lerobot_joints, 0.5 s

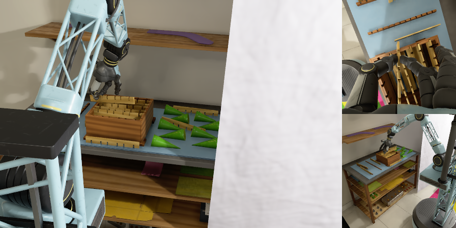R joints 14 36 18 93 17 42 13, 826 87 187, 20 37 -91, 91 -42 3, 0, tips 0 -13 175, 30 95 177, 0 9 178, -30 94 176. Torso joints 457. Base. Camera -562 -349 781, 90 7 -43, 10 -99 4
{"j1.pos": 14.0, "j2.pos": 35.6, "j3.pos": 18.2, "j4.pos": 93.0, "j5.pos": 16.9, "j6.pos": 41.8, "j7.pos": 12.9, "grip.pos": 0, "thumb_x.pos": 0.0, "thumb_y.pos": -13.2, "thumb_z.pos": 175.4, "index_x.pos": 30.3, "index_y.pos": 94.7, "index_z.pos": 176.5, "middle_x.pos": 0.0, "middle_y.pos": 9.3, "middle_z.pos": 177.6, "ring_x.pos": -30.3, "ring_y.pos": 94.4, "ring_z.pos": 175.8, "t1.pos": 456.7, "forward.pos": 0.0, "left.pos": 0.0, "turn_left.pos": 0.0}

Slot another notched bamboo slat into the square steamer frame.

{"j1.pos": 28.1, "j2.pos": 36.4, "j3.pos": 29.6, "j4.pos": 99.9, "j5.pos": 20.9, "j6.pos": 44.2, "j7.pos": -14.5, "grip.pos": 0, "thumb_x.pos": 0.0, "thumb_y.pos": -1.9, "thumb_z.pos": 170.5, "index_x.pos": 30.3, "index_y.pos": 94.4, "index_z.pos": 176.7, "middle_x.pos": 0.0, "middle_y.pos": -9.7, "middle_z.pos": 168.5, "ring_x.pos": -30.3, "ring_y.pos": 94.5, "ring_z.pos": 175.8, "t1.pos": 456.7, "forward.pos": 0.0, "left.pos": 0.0, "turn_left.pos": 0.0}
